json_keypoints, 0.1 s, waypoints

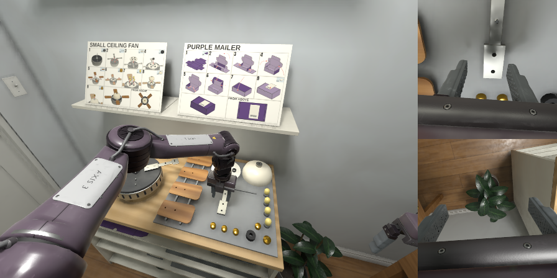R 434 -360 1054, 0 0 -100, 0 100 0, 110. L 570 117 894, -1 0 -100, 2 -100 0, 53. Base. Head 19 34. Camera 141 26 1493, 78 27 -56, 32 -95 0
{"right": {"points": [434.5, -359.8, 1174.2, 434.3, -424.9, 1054.3, 434.2, -294.9, 1054.2]}, "left": {"points": [570.9, 117.2, 1014.4, 570.6, 80.3, 894.5, 569.5, 153.8, 894.4]}, "base": [0.0, 0.0, 0.000], "head": [0.325, 0.596]}

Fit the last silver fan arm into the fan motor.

{"right": {"points": [434.4, -358.8, 1174.5, 434.4, -424.0, 1054.6, 434.3, -294.0, 1054.4]}, "left": {"points": [571.2, 104.2, 1008.8, 573.4, 67.6, 888.8, 569.4, 140.9, 888.8]}, "head": [0.325, 0.604]}
